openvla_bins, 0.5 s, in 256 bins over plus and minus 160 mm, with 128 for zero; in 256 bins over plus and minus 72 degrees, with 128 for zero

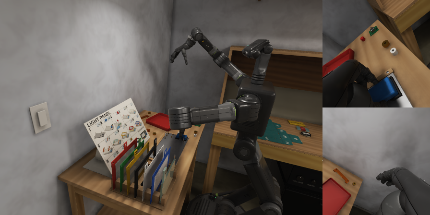R 130 -332 1325, -6 93 37, -89 -22 40, 96, tips 15 -12 123, 21 106 124, 4 106 125, -13 107 122, -28 104 102. L 139 190 1236, -7 93 37, -36 32 -88, 21, tips 16 -21 124, 16 -68 125, 6 -45 62, -10 -43 55, -22 -42 51. Base. Camera 656, 6 -93 -37

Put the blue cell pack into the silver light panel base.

128 128 128 128 128 128 255 128 128 128 128 128 128 128 128 128 128 128 128 128 128 128 128 130 128 128 128 128 59 128 144 132 127 114 132 128 128 128 128 128 128 128 128 128 128 128 128
